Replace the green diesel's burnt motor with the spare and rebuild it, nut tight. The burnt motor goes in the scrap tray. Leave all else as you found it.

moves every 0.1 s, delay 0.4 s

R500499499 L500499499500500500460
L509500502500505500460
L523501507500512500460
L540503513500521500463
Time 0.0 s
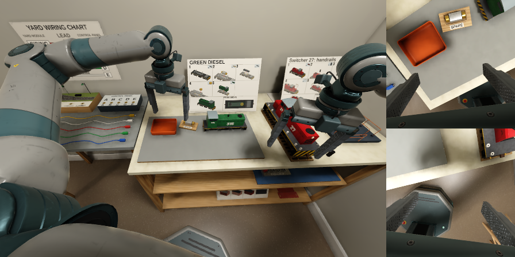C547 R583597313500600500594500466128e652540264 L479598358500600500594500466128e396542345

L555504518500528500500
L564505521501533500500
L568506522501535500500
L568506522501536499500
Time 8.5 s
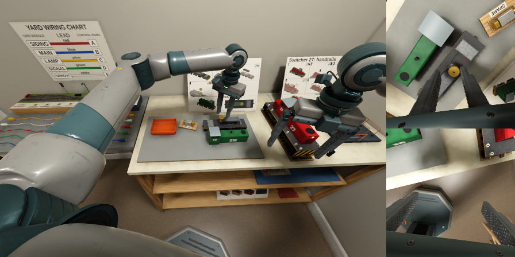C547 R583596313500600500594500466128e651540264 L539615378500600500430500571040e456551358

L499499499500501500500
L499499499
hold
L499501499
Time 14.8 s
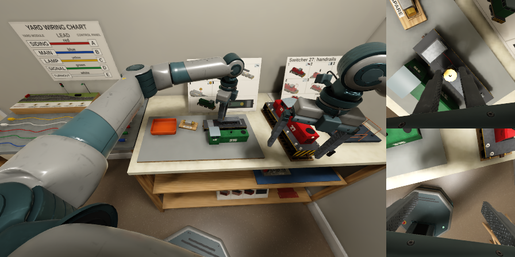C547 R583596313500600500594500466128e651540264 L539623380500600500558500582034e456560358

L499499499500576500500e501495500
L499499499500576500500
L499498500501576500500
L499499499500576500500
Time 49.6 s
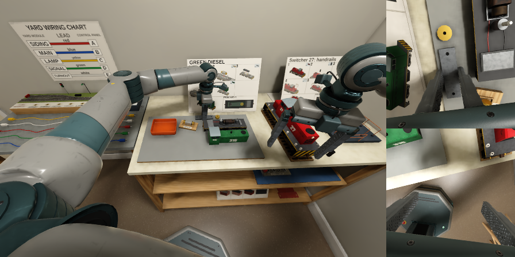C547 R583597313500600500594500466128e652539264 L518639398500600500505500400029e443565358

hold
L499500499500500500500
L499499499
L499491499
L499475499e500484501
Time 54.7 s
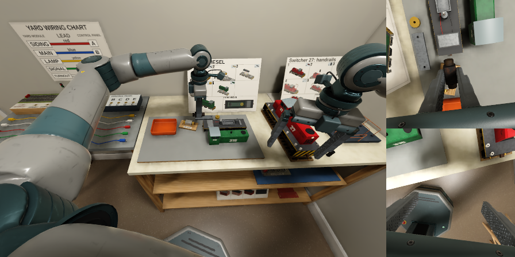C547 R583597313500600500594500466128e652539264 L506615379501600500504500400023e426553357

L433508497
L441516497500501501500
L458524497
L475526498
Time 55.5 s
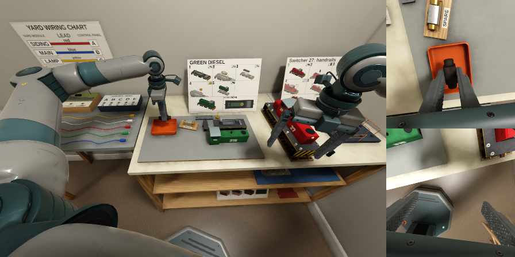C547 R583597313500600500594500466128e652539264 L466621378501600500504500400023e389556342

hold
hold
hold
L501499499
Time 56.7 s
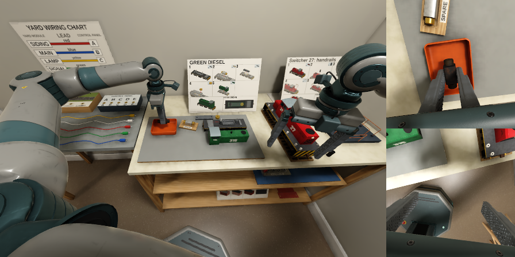C547 R583597313500600500594500466128e652539264 L464625378500600500504500400023e387558341

L500527499e503510501
L500517499e502505501
hold
hold
hold
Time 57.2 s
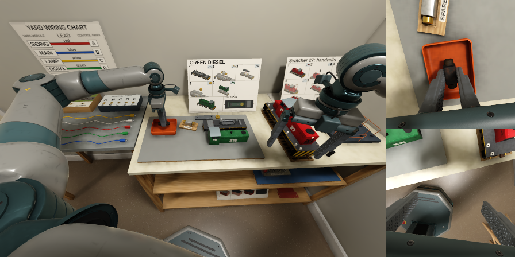C547 R583597313500600500594500466128e652539264 L464631378500600500504500400023e388561341

hold
L500500499500500500517
hold
hold
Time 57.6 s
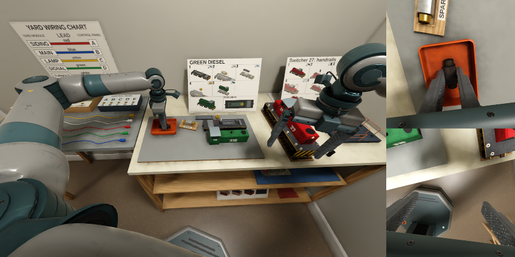C547 R583597313500600500594500466128e652539264 L464635378500600500504500400023e388561341

hold
L501491499
L501476499500501500500
L510464501500504500500
L526460504500509500500
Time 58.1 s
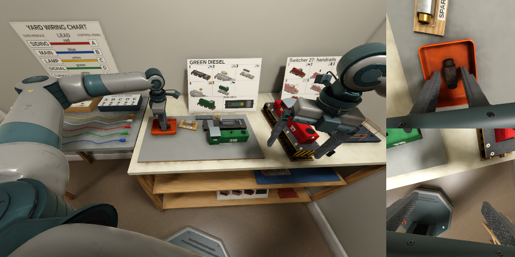C547 R583597313500600500594500466128e652539264 L464636378500600500504500400040e388562341

L544467508500513500500
L558479510500516500500
L565490511500516500500e559496529
L566496511500516500500e562497527
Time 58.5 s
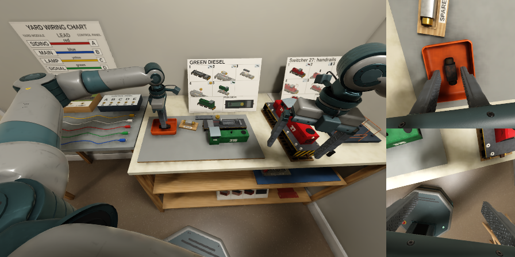C547 R583596313500600500594500466128e652539264 L466629378500600500501500400040e388560341

L556503509501513500500
L541510506501510500500
L525512503501506500500
L512509501
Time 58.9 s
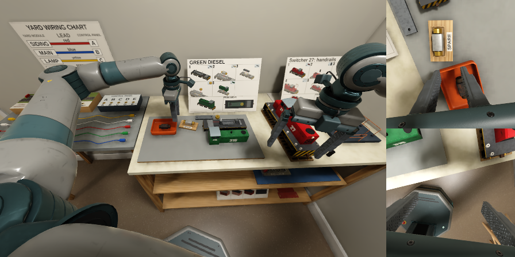C547 R583597313500600500594500466128e652539264 L483622382500600499485499401040e402557349

hold
hold
hold
hold
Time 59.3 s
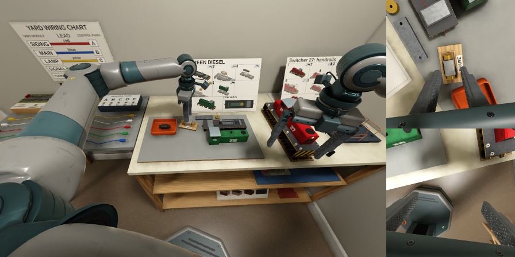C547 R583597313500600500594500466128e652539264 L496625384500600499474499403040e416558354

L499508499500501500500
L499517499
L499522499
L500520499
L500514499
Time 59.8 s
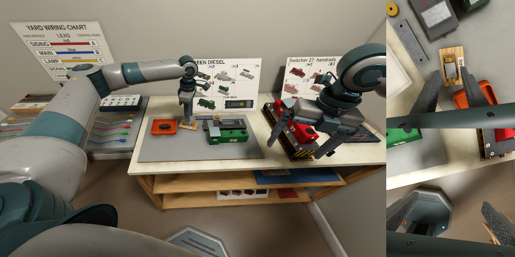C547 R583597313500600500594500466128e652539264 L497626384500600500474500404040e417558355

hold
hold
hold
hold
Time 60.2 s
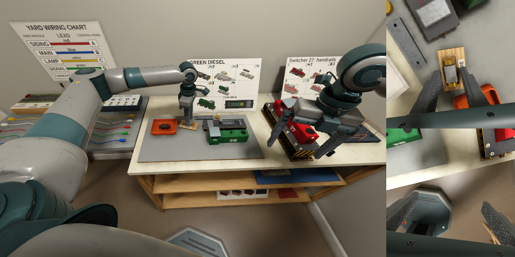C547 R583597313500600500594500466128e652539264 L497633384500600500473500404040e417562354

hold
hold
L499499499500500500460
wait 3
L500492499
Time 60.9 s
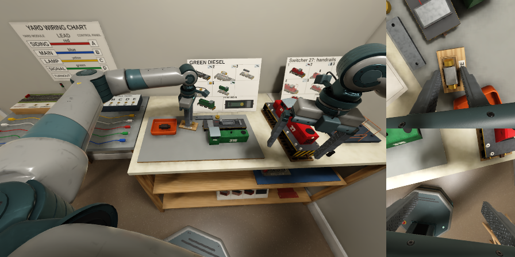C547 R583597313500600500594500466128e652539264 L497634384500600500473500404040e417563354

L500481499500499500500
L501465499501497499500
Re500502501 L504451499501495500500e504475503
L515448498500493500500
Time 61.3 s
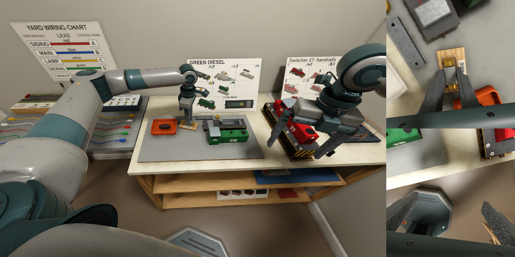C547 R583597313500600500594500466128e652539264 L497634384500600500473500404023e417563354

L532455496500492500500
L548469495500491500500
L559483494500491500500
L565491494500490500500
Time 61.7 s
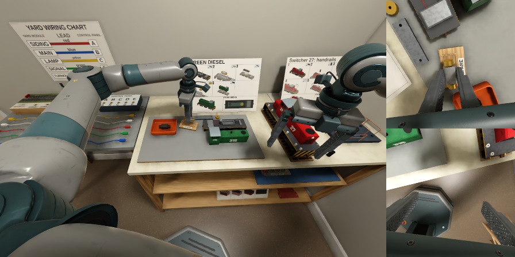C547 R583597313500600500594500466128e652539264 L497626384500600500475500403023e417559354

L566496494500490500500e564495506
L567498494500491500500
L567498494501491500500
L564499494501491499500
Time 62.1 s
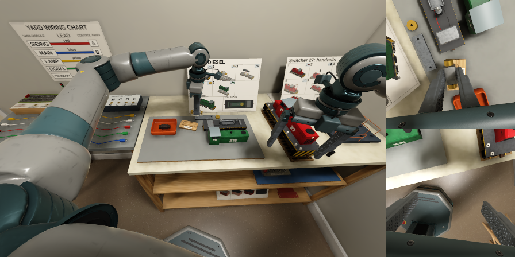C547 R583597313500600500594500466128e652540264 L510614383500600500484500401023e428553357

L559500494501492499500
L547504495501493499500
L532510496
L518511498
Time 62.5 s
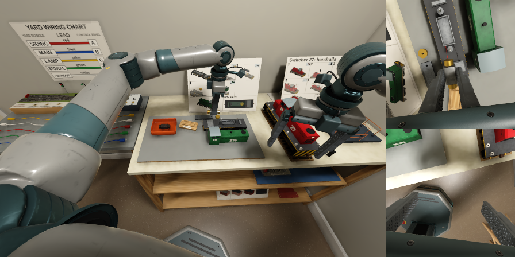C547 R583596313500600500594500466128e652539264 L531613381499600499495499400023e449551359

hold
L502503499
hold
hold
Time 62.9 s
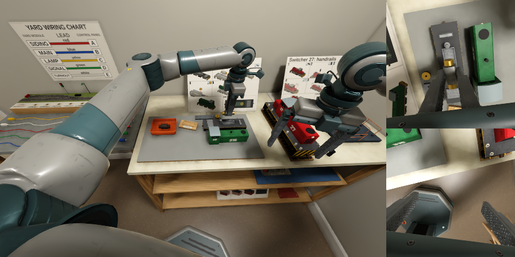C547 R583596313500600500594500466128e651539264 L547615380500600500503500400023e465552357

L499499499
hold
hold
L498499499500499500500
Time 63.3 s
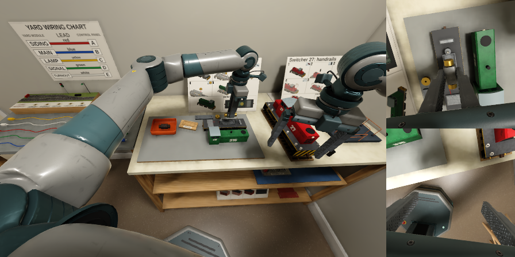C547 R583596313500600500594500466128e651539264 L549617380500600500504500400023e467553357

L497499499
hold
hold
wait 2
L499505500
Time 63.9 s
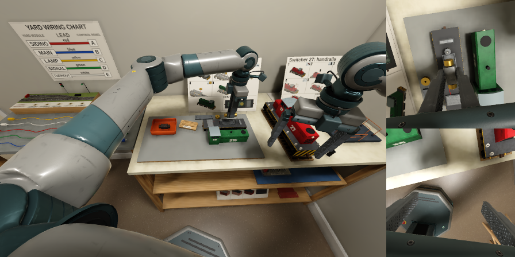C547 R583596313500600500594500466128e651539264 L549617380500600500504500400023e467553357

L498513500
L498523500
L499528500e502515499
L499527500e503515499
L499521499e502511499
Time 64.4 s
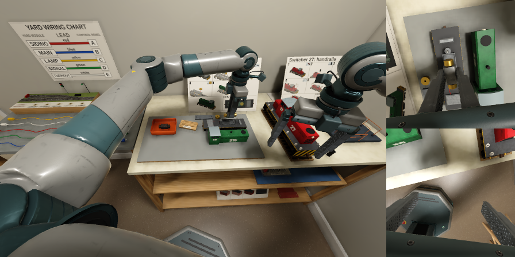C547 R583596313500600500594500466128e651539264 L549617380500600500504500400023e467553357

L499512499
hold
hold
hold
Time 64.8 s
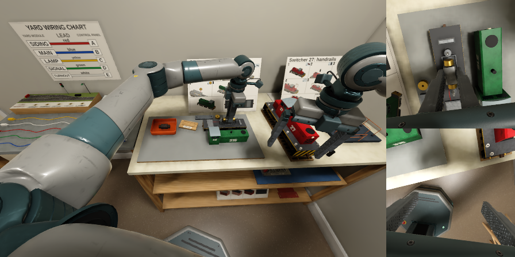C547 R583597313500600500594500466128e651539264 L549626380500600500504500400023e467558357

L499501499500500500521
hold
hold
hold
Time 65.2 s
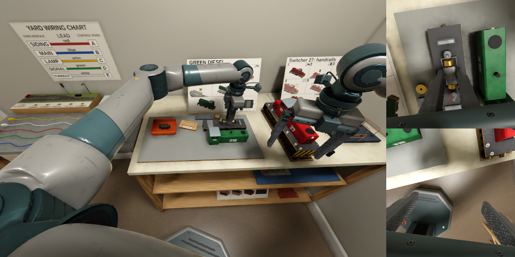C547 R583597313500600500594500466128e651540264 L549629380500600500504500400023e467560357

L498491499
L498477500
L490467505
L475466514
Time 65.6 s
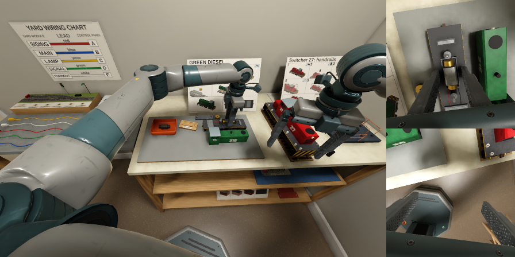C547 R583597313500600500594500466128e651540264 L549630380500600500504500400044e467560357

L459473523
L448483530e461491505
L442493533e458495504
L440500534
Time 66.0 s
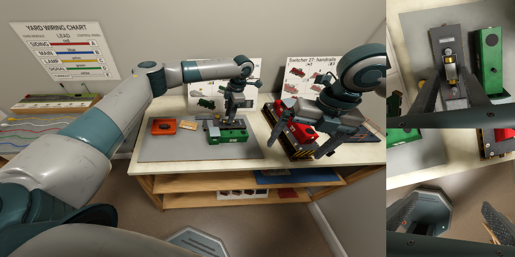C547 R583597313500600500594500466128e651540264 L548623381500600500504500400044e466557357

L446510530
L456524524
L470534516
L483537508
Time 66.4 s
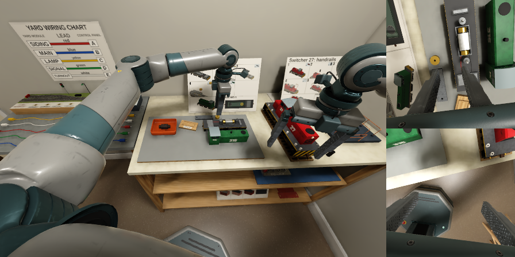C547 R583597313500600500594500466128e652540264 L532618390500600500504500400044e455554359

L493529503
L497517500
hold
L499502499
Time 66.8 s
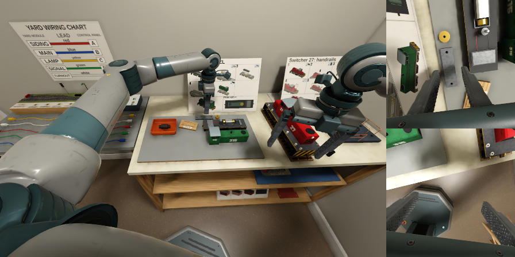C547 R583597313500600500594500466128e652540264 L519626398500600500504500400044e444557359

hold
hold
hold
hold
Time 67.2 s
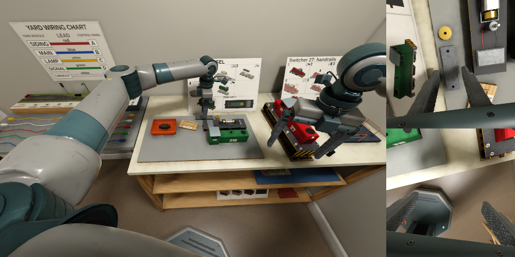C547 R583597313500600500594500466128e652539264 L518631398500600500504500400044e443561358

hold
L500498499
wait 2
L500507499
L500515499
L500520499
L500518499
L500512499
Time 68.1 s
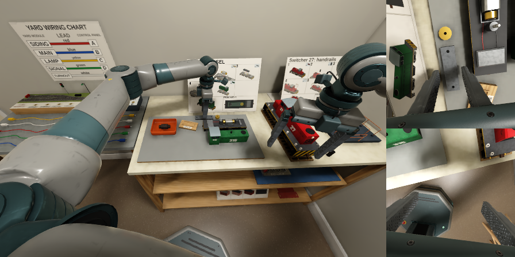C547 R583597313500600500594500466128e652540264 L518632399500600500504500400044e443561358

Le503500500
hold
hold
hold
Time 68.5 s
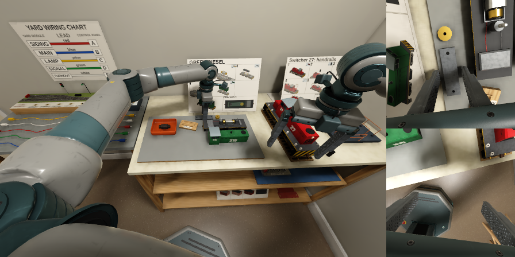C547 R583597313500600500594500466128e652539264 L519637399500600500504500400044e443564358

hold
L499498499500500500460
L499498499500500500460
L499499499500500500460
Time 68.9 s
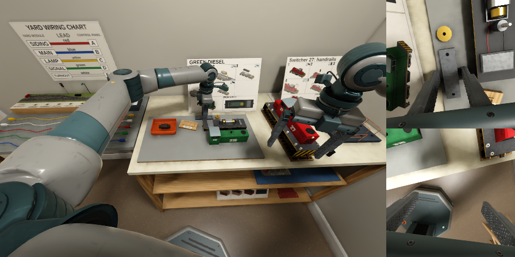C547 R583596313500600500594500466128e652539264 L519638398500600500504500400044e443564358

L499499499500500500490
L499496499500500500490
L499485499500500500490
L500469499
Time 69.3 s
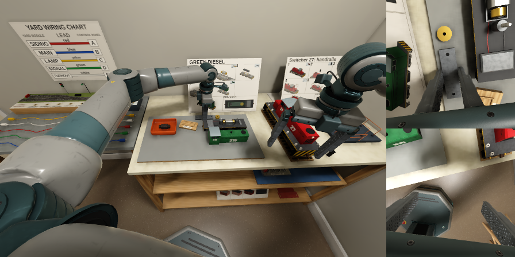C547 R583596313500600500594500466128e652539264 L519638398500600500504500400029e443564358

L502450498
L506439495
L520443486
L536456476
L551473468e542486499
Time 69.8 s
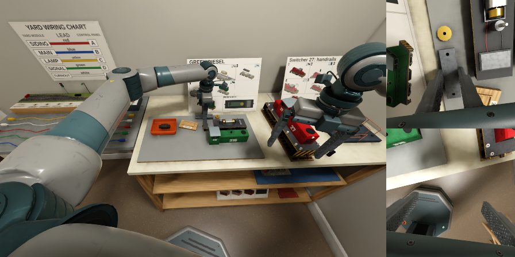C547 R583596313500600500594500466128e652539264 L518635398500600500504500400029e443562358

L559487464e548491497
L559495463
L555500466
L541506473
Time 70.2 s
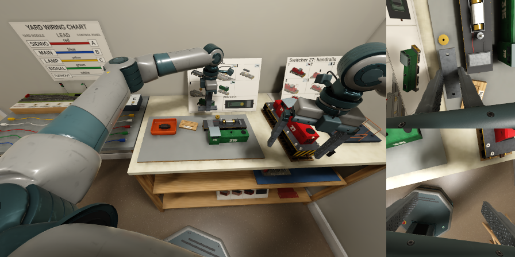C547 R583596313500600500594500466128e652539264 L524618395500600500504500400029e447554359

L527510482
L513510490
hold
hold
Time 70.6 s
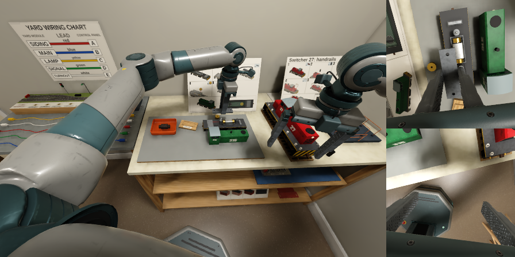C547 R583597313500600500594500466128e651539264 L542615384499600500504500400029e461552358

hold
hold
L499500499
L499502499
